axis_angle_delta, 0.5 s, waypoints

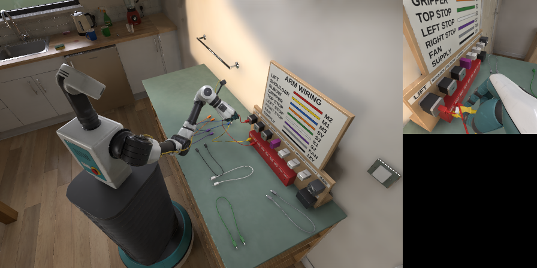R 559 -382 227, 49 -32 -81, -52 -85 2, 1, tips 13 35 124, 17 55 126, 7 45 63, -10 43 56, -22 42 51. Base. Camera -305 -686 1039, 59 37 -72, 48 -88 -6

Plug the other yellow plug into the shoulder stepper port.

position: 0.2 0.3 0.0; gripper: 0.0; thumb: 0.3 1.6 -0.5; index: 0.2 -1.8 -0.7; middle: 0.0 0.1 -0.1; ring: 0.0 0.0 0.0; little: 0.0 0.1 0.0
base: 2.6 3.3 -10.2
